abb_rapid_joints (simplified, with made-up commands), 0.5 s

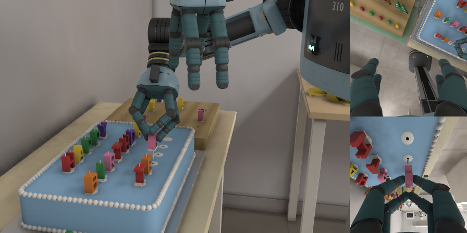R joints 59 36 -64 110 -111 68 89, 482 1 1010, 23 54 -81, -92 40 0, 7, tips 18 -11 130, 19 12 130, -19 5 127, -19 -5 128. L joints 130 50 -109 100 -64 98 -42, 452 225 1185, 0 0 -100, 0 -100 0, 112, tips 19 66 131, 19 -66 131, -19 -66 131, -19 66 131. Torso joints 746. Base. Camera 603 815 1314, -19 -93 -31, -98 20 1
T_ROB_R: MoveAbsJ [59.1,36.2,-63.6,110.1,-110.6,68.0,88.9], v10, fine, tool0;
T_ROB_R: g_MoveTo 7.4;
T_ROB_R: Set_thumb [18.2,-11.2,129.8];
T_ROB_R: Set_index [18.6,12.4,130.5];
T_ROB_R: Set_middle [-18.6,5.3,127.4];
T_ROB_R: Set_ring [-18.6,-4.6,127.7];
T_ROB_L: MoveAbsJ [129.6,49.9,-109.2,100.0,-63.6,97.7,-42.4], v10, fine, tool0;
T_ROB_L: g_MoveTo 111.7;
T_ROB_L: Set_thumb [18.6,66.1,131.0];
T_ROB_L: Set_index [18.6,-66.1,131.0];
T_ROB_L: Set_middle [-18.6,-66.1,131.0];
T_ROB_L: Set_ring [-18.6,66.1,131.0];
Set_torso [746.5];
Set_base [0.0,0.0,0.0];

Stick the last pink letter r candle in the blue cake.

T_ROB_R: MoveAbsJ [57.8,36.1,-64.5,109.4,-112.0,66.5,88.3], v30, fine, tool0;
T_ROB_R: g_MoveTo 0.0;
T_ROB_R: Set_thumb [19.2,7.8,120.8];
T_ROB_R: Set_index [17.6,-20.6,108.5];
T_ROB_R: Set_middle [-18.6,-17.7,112.4];
T_ROB_R: Set_ring [-18.6,19.9,111.0];
Set_base [-0.1,-0.1,0.0];
